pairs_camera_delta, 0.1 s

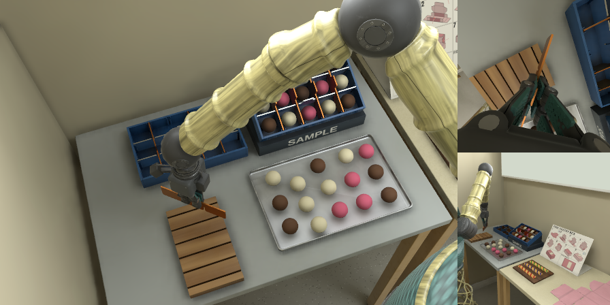R -89 113 1244, 3 53 85, 41 -78 47, 2. Base. Camera 2100, -6 -54 -84

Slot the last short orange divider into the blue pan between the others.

position x=-11 y=-34 z=+21 rotation rx=+1.0 ry=+5.0 rz=+8.0 grip=-2 | base forward=+0 left=+0 turn_left=+0.0
